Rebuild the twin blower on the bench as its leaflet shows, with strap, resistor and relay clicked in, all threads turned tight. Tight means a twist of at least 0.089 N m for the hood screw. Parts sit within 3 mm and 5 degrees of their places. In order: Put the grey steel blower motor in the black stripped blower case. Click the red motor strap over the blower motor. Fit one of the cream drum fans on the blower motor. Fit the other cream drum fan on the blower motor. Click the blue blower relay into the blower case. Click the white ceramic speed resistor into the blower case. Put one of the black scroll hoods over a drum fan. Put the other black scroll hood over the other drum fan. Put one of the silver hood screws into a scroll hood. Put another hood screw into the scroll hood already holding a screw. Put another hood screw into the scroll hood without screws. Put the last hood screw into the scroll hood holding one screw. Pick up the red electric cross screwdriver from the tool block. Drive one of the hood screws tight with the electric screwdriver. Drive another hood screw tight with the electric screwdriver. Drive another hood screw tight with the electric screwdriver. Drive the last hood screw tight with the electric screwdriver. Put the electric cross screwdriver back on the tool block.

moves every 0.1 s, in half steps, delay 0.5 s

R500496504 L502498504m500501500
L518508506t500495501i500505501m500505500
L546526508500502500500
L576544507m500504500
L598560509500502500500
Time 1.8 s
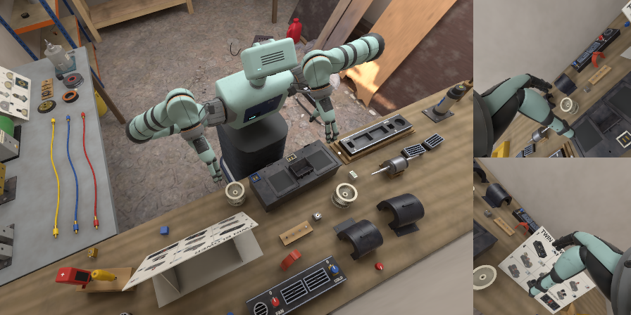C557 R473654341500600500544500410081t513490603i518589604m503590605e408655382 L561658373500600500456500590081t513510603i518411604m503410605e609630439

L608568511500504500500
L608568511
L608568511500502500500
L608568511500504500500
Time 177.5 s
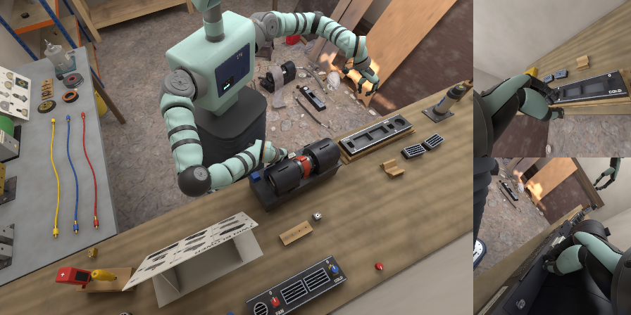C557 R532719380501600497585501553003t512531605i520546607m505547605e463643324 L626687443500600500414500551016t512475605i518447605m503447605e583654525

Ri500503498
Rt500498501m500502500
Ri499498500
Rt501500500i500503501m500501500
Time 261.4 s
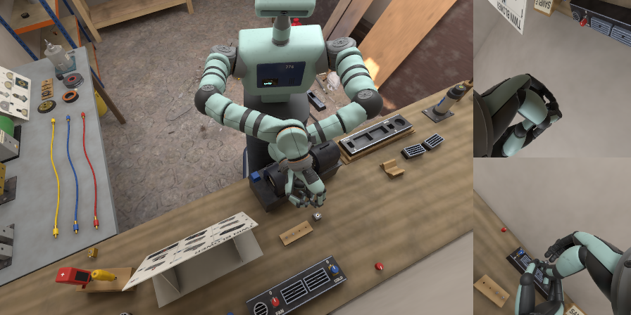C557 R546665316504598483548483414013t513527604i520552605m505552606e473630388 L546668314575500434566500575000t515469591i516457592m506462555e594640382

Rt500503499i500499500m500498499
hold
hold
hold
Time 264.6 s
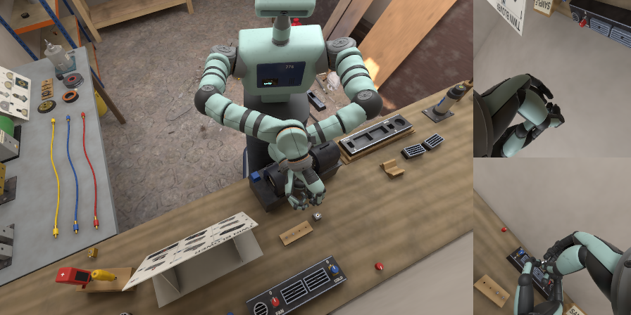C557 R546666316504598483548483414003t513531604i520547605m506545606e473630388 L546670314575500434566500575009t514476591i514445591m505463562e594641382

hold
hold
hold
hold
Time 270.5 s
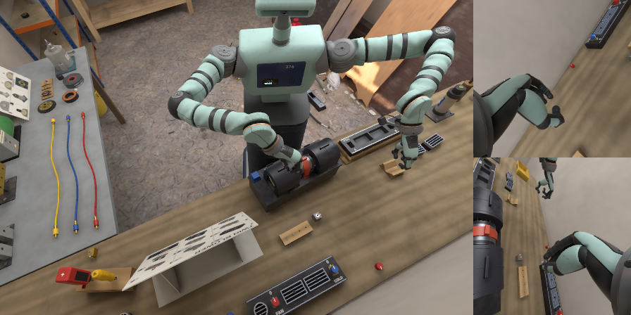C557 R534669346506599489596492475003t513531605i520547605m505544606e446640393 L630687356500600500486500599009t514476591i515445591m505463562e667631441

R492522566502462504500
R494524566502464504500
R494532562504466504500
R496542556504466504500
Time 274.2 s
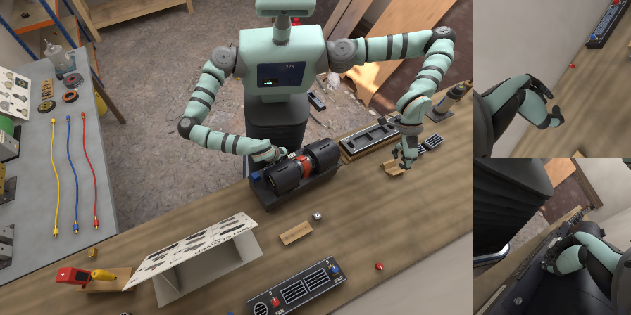C557 R532716380501600497585501553003t513531605i520547605m505544606e447671396 L630687356500600500486500599009t514476591i515445591m505463562e667631441

R500502502
R498502502
hold
R498500502
hold
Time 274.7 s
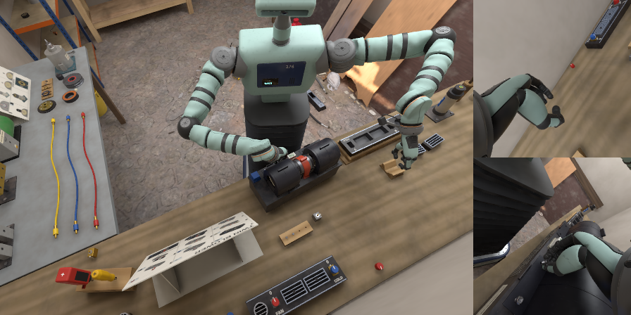C557 R532717380501600497585501553003t513531605i520547605m505544606e447671396 L630687356500600500486500599009t514476591i515445591m505463562e667631441

hold
hold
R498498500
R498500500
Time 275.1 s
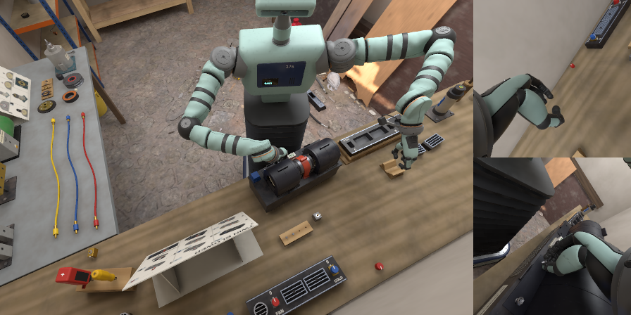C557 R532717380501600497585501553003t513531605i520547605m505544606e447672396 L630687356500600500486500599009t514476591i515445591m505463562e667631441

R498502502
R498502502
hold
R498500502
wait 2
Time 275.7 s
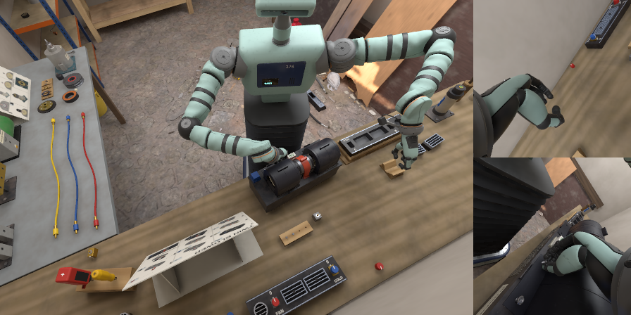C557 R532718380501600497585501553003t513531605i520547605m505544606e447672396 L630687356500600500486500599009t514476591i515445591m505463562e667631441

hold
R498490500
R498484500
R498482502
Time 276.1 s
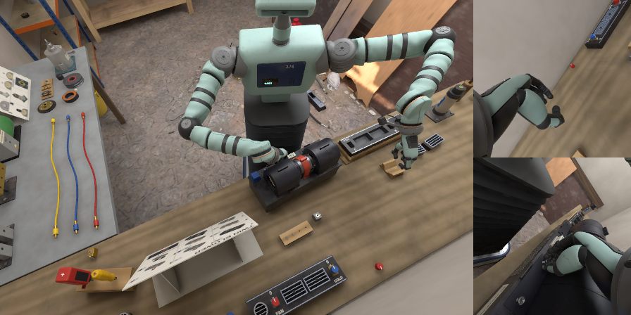C557 R532719380501600497585501553002t512531605i520547605m505544605e447672396 L630687356500600500486500599009t514476591i515445591m505463562e667631441

R498482504t501502499
hold
hold
hold
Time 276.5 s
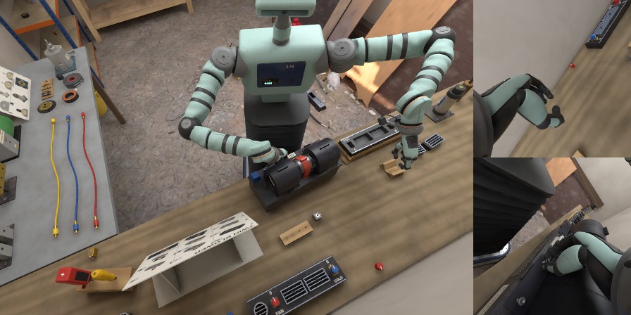C557 R532718380501600497585501553002t512531605i520548605m505543605e447672396 L630687356500600500486500599009t514476591i515445591m505463562e667631441

hold
hold
R498498502500500498500
R498500502502500496500
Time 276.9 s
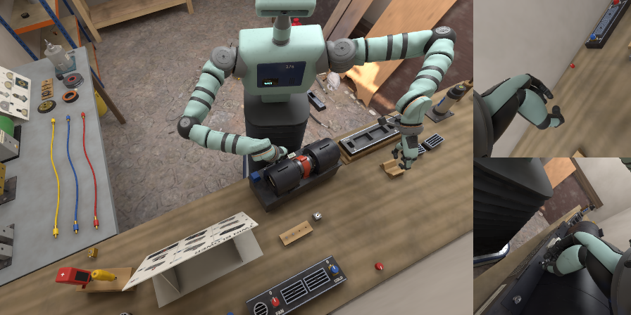C557 R532715380501600497585501553002t513531604i520548605m505543605e446670395 L630687356500600500486500599009t514476591i515445591m505463562e667631441

R498502504502500496500
R498502504502500496500
R498502502502500496500
R498502502502500496500
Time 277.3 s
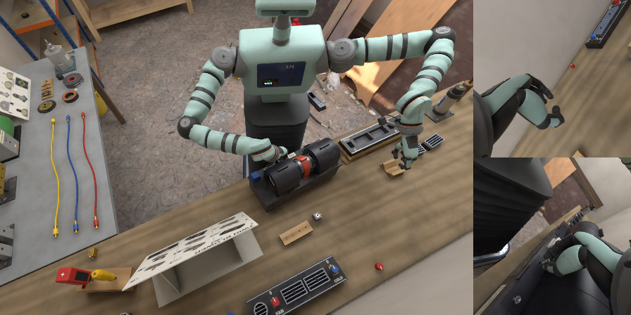C557 R532715380501600497585500553002t513531604i520548605m505543605e446671396 L630687356500600500486500599009t514476591i515445591m505463562e667631441

R498502502502500496500
R498502502502500496500
hold
hold
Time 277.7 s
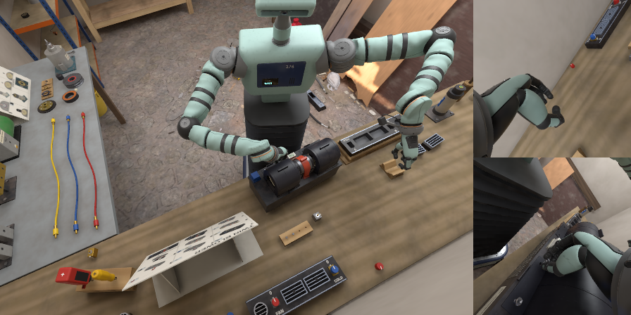C557 R532716380504600499585497553002t513531604i520548605m505543605e446672396 L630687356500600500486500599009t514476591i515445591m505463562e667631441

R498498504
hold
R498498502
hold
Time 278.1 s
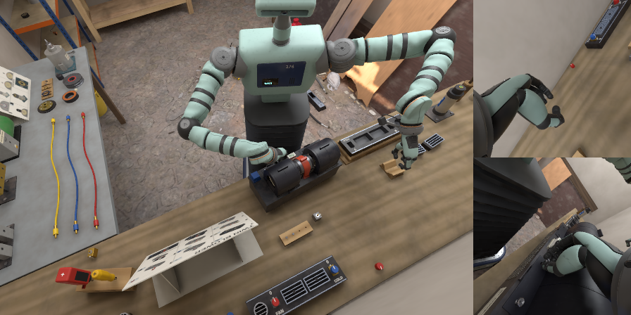C557 R532717380507600500585494553002t513531604i520548605m505543605e445674397 L630687356500600500486500599009t514476591i515445591m505463562e667631441

hold
R498498502
R498500502
R498502504
R498502504
R498500502
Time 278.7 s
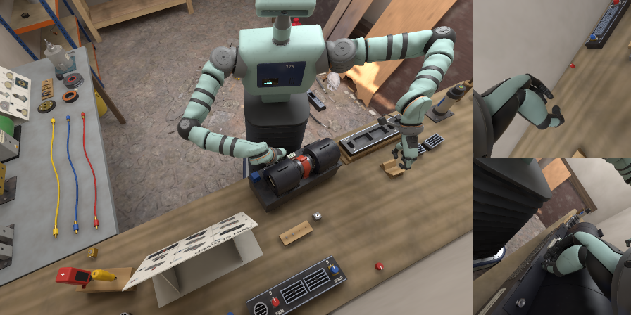C557 R532717380507600500585494553002t513531604i520548605m505543605e445674397 L630687356500600500486500599009t514476591i515445591m505463562e667631441

hold
R498498502
hold
hold
hold
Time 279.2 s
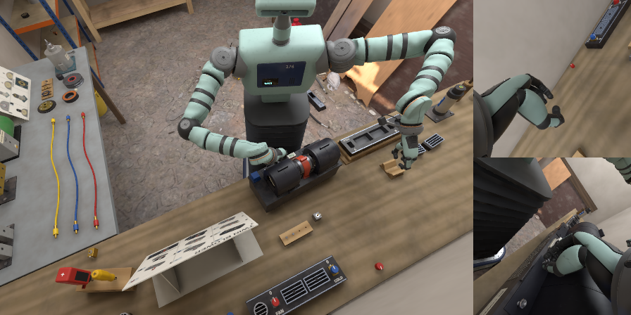C557 R532718380507600500585494553002t513531604i520548605m505543605e445675397 L630687356500600500486500599009t514476591i515445591m505463562e667631441

hold
R498498504
hold
R498500502
R498502502
R498502502
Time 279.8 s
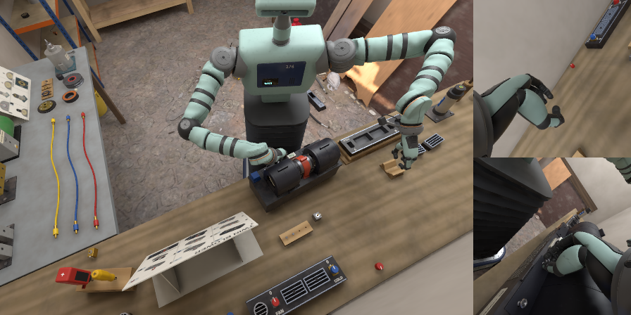C557 R532718380507600500585494553002t513531604i520548605m505543605e445675397 L630687356500600500486500599009t514476591i515445591m505463562e667631441

hold
hold
Rt500501500
hold
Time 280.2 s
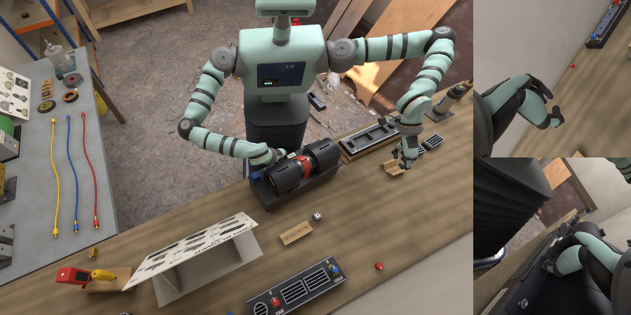C557 R532719380507600500585494553002t513531604i520548605m505543605e445675397 L630687356500600500486500599009t514476591i515445591m505463562e667631441

hold
hold
R498498500
hold
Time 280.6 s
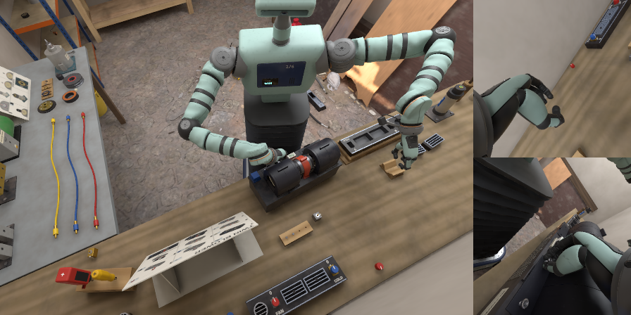C557 R532719380507600500585494553000t513533604i519546605m505543605e445675398 L630687356500600500486500599009t514476591i515445591m505463562e667631441

hold
R498500502
hold
hold
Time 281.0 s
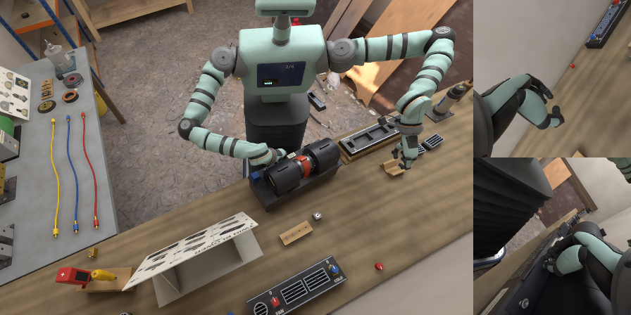C557 R532719380507600500585494553000t513533604i519546605m505543605e445675398 L630687356500600500486500599009t514476591i515445591m505463562e667631441

hold
hold
R496500502496500498500
R496498502494500496500e490498504
R496498502496500496500
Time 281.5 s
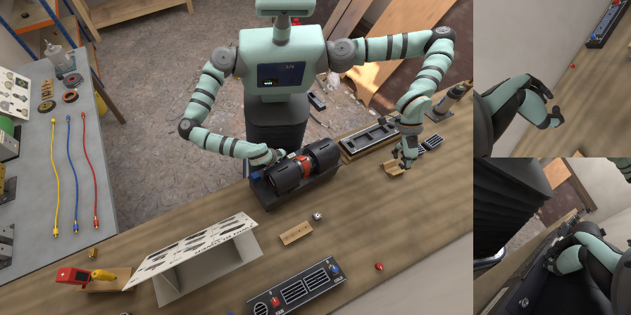C557 R532719380507600500585494553000t513533604i519546605m505543605e445675398 L630687356500600500486500599009t514476591i515445591m505463562e667631441

hold
hold
hold
hold
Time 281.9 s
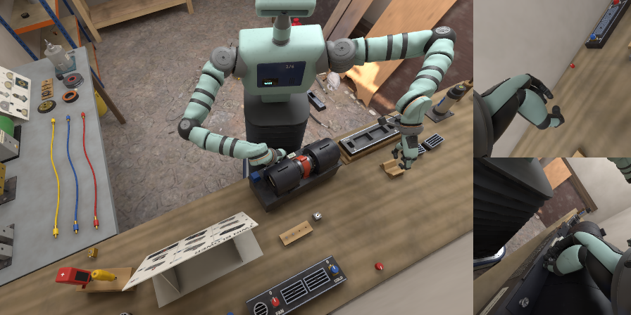C557 R532719380508600498585494553000t513534604i519546605m505543605e444675398 L630687356500600500486500599009t514476591i515445591m505463562e667631441

R498500502
hold
hold
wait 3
R498498502
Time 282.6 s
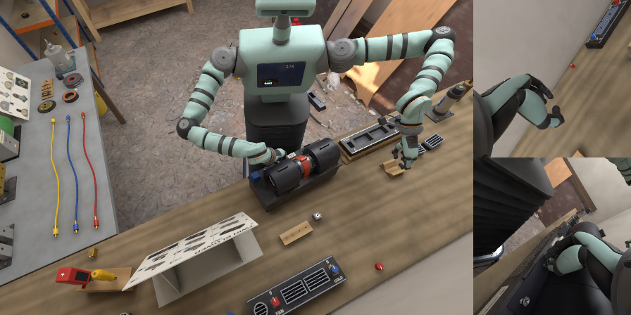C557 R531719380509600497585494553000t513534604i519546605m505543605e444675398 L630687356500600500486500599009t514476591i515445591m505463562e667631441

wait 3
R498496502
Rt500498500i500501500m500503500
Rt500497500i501502500m500505500
R500498504t500497500m500505500
Rt500497501
hold
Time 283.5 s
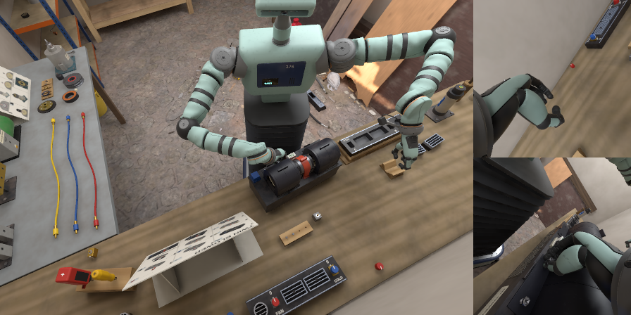C557 R531719380509600497585494553000t513534604i519546605m505543605e444675398 L630687356500600500486500599009t514476591i515445591m505463562e667631441

hold
hold
hold
Rt500498500
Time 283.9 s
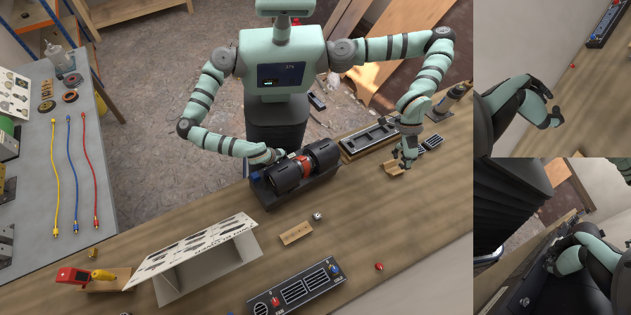C557 R532719380509600497585494553004t513531604i520548605m505548605e444675398 L630687356500600500486500599009t514476591i515445591m505463562e667631441

hold
hold
hold
hold
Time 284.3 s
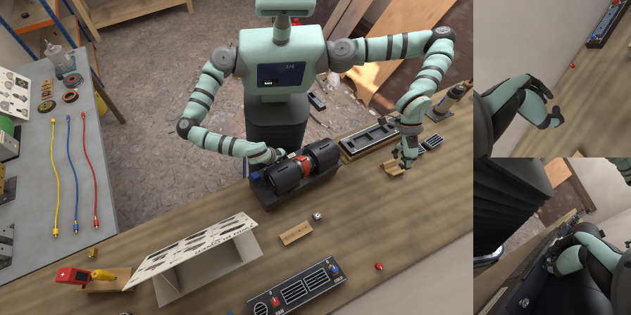C557 R532719380509600497585494553005t513531604i520548605m505548605e444675398 L630687356500600500486500599009t514476591i515445591m505463562e667631441

Rt500498501
hold
Rt500499500
Rt500501500i499500500m500499500
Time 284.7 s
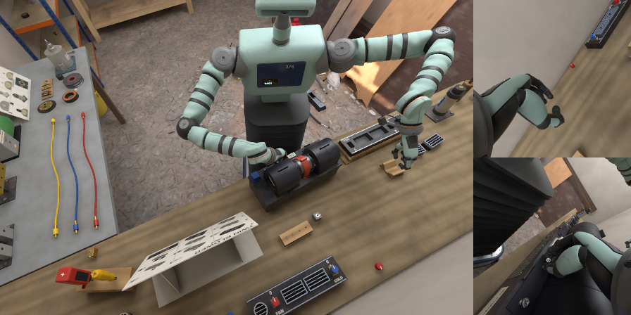C557 R532719380509600497585494553006t513530604i520548605m505548605e444675398 L630687356500600500486500599009t514476591i515445591m505463562e667631441

hold
hold
R498498502t500501500
Ri500499500
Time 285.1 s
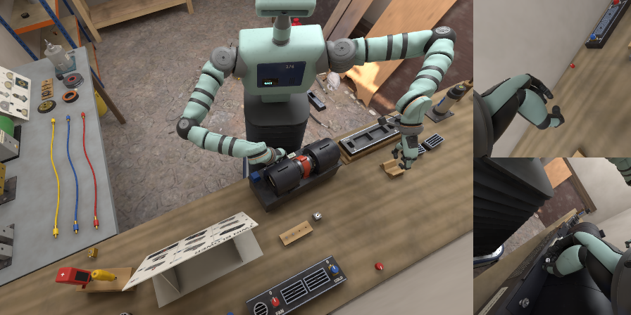C557 R532719380509600497585494553006t513530604i520548605m505548605e444675398 L630687356500600500486500599009t514476591i515445591m505463562e667631441

hold
hold
Rt500501500
hold
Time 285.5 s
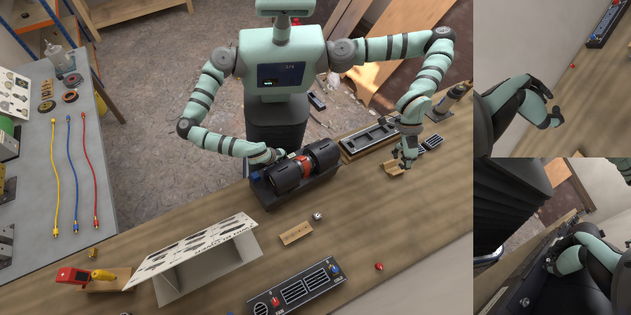C557 R532719380509600497585494553004t512531604i520548605m505547605e444675398 L629687356500600500486500599009t514476591i515445591m505463562e667631441

Ri500499500
Rt500502499m500499500
hold
hold
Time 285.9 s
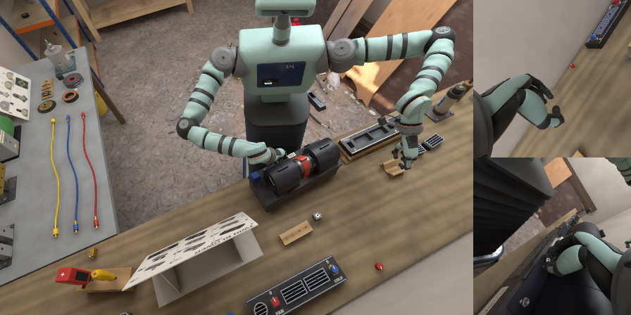C557 R532719380509600497585494553004t512531604i520548605m505547605e444675398 L630687356500600500486500599009t514476591i515445591m505463562e667631441

Ri500498500
Ri500499500
hold
hold
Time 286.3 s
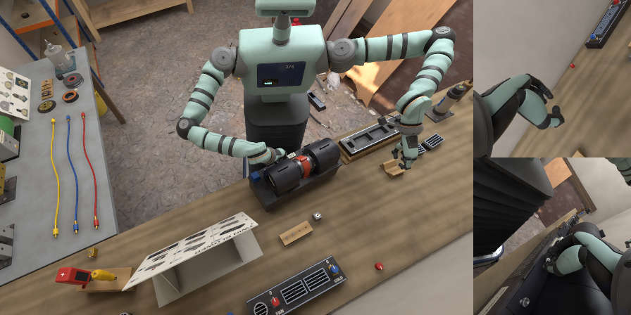C557 R532719380509600497585494553003t512532604i520548605m505547605e444675398 L630687356500600500486500599009t514476591i515445591m505463562e667631441

hold
hold
hold
hold
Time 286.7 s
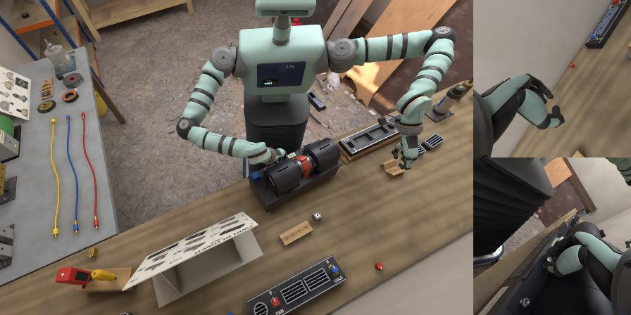C557 R532719380509600497585494553002t512533604i520547606m505547605e444675398 L630687356500600500486500599009t514476591i515445591m505463562e667631441

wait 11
R498488504
R496478504
R496470506
R496460506
R496438504
R498418502
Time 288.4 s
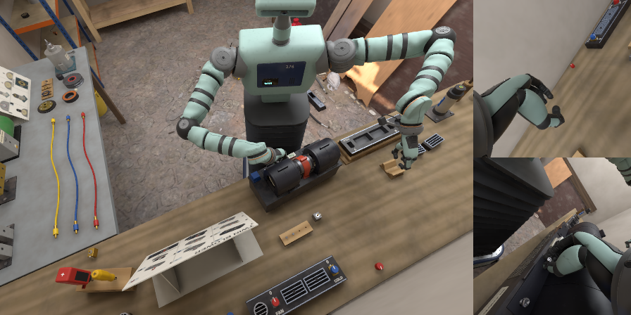C557 R532718380509600497585494553002t512533604i520547605m505546605e444674398 L630687356500600500486500599009t514476591i515445591m505463562e667631441

R498406502
R498408504500500500500
R498424502
R500446502
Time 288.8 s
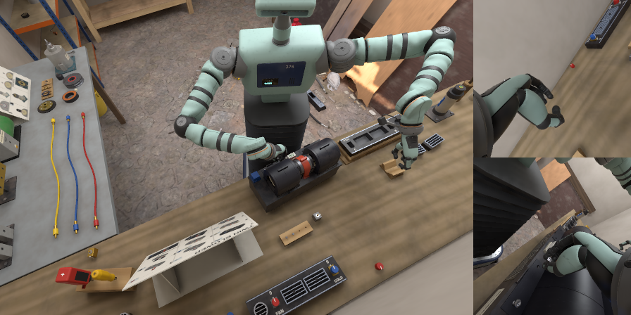C557 R531709381509600497585494553002t512533604i520547605m505546605e443669397 L630687356500600500486500599009t514476591i515445591m505463562e667631441

R498472502
R498490502
hold
R498498502
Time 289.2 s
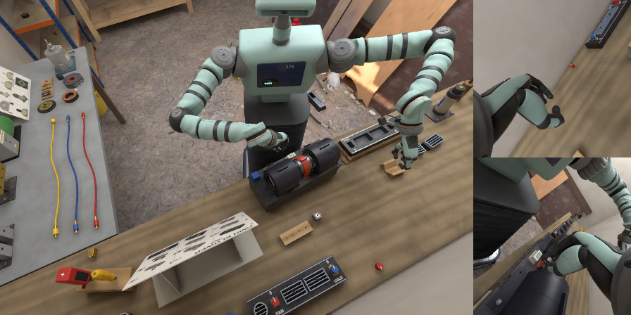C557 R531691381509600497585494553002t512533604i520547605m505546605e442657395 L630687356500600500486500599009t514476591i515445591m505463562e667631441

hold
R498500502 L498498502
Re502494504 Le498490494
Re502490508 L498498502e498484492
Re504488510 Le500480492
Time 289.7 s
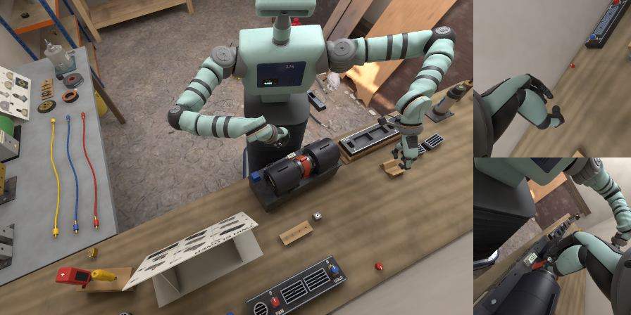C557 R531687381509600497585494553002t512533604i520547605m505546605e442655395 L630687356500600500486500599009t514476591i515445591m505463562e667631441

Re504490510 Le500480490
Re504486512 Le498478490
Re506484512 Le498478490
Re506484512 Le498478490
Re506486512 Le498480490
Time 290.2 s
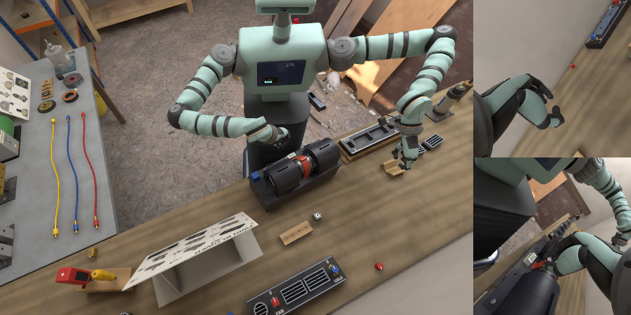C557 R531687381509600497585494553002t512533604i520547605m505546605e443654395 L630687355500600500486500599009t514476591i515445591m505463562e667629440

Re504488510 L498496502e498482492
R498496502e504488508 Le498486492
R498496502e504492506 Le498490494
Re502494504 L498494502
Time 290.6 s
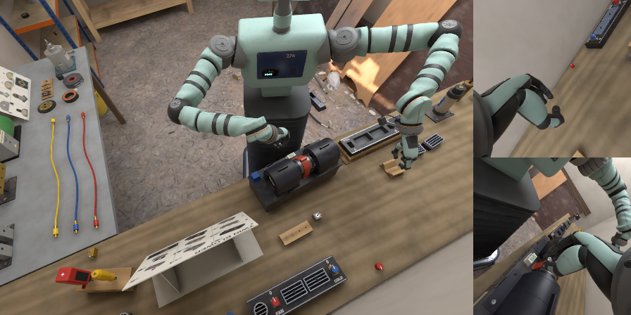C557 R531687381509600497585494553002t512533604i520547605m505546605e444650399 L630687356500600501486499599009t514476591i515445591m505463562e667622438

hold
L498496502
hold
hold
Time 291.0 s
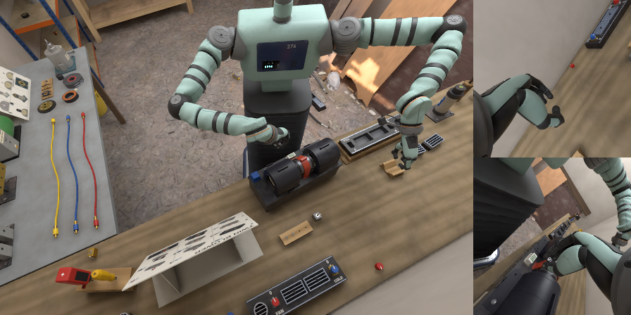C557 R531688381509600497585494553002t512533604i520547605m505546605e444647400 L629687356500600501486499599009t514476591i515445591m505463562e666619437

B500500501
B500497506
B500491515
B500485526
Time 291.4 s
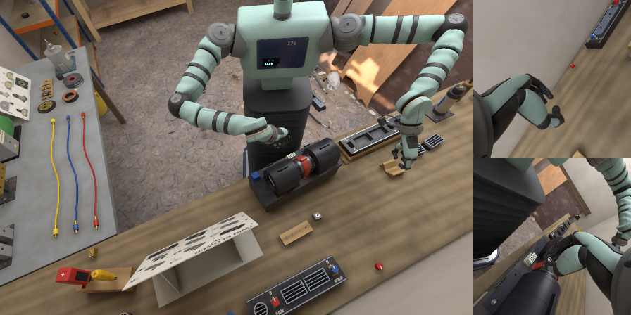C557 R531688381509600497585494553002t512533604i520547605m505546605e444647401 L630687356500600501486499599009t514476591i515445591m505463562e666618437

B501480537
B502475546
B502470554
B502466561
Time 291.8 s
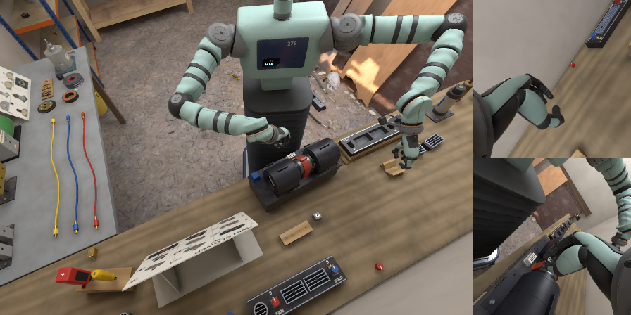C557 R532688381509600497584494554002t512533604i520547605m505546605e444647400 L631687357500600501484499599009t514476591i515445591m505463562e666618438

B502463567
B503460573
B503458576
B503457578
